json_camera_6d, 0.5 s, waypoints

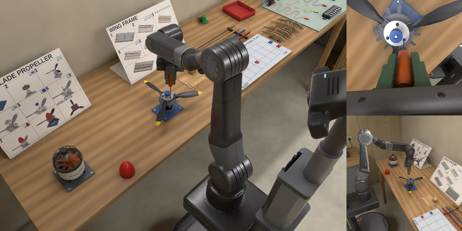R -11 -147 1300, -1 67 75, 100 5 -4, 20. Base. Camera 1068, 0 -67 -75
{"arm": {"position": [-0.011, -0.147, 1.300], "rotation": [0.066, -0.743, 0.666, 0.998, 0.054, -0.038], "gripper": 0.020}, "base": [0.000, 0.000, 0.000]}

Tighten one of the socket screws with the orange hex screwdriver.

{"arm": {"position": [-0.011, -0.145, 1.302], "rotation": [0.811, -0.434, 0.393, 0.585, 0.604, -0.541], "gripper": 0.000}, "base": [0.000, 0.000, 0.000]}
